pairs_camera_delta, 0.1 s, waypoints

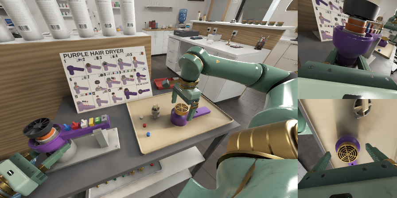R 143 43 476, 0 79 62, -35 -58 73, 109. L -302 151 361, 41 -50 76, 91 26 -32, 53. Base. Head -42 39. Camera 410, 0 -78 -62

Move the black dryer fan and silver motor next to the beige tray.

R: position x=-30 y=-25 z=-33 rotation rx=+0.0 ry=+0.3 rz=-0.4 grip=-6 | L: position x=+0 y=+1 z=+1 rotation rx=-0.5 ry=+0.1 rz=+0.8 grip=-9 | base forward=+0 left=+0 turn_left=+0.0 | head pan=+0.1 tilt=+0.0
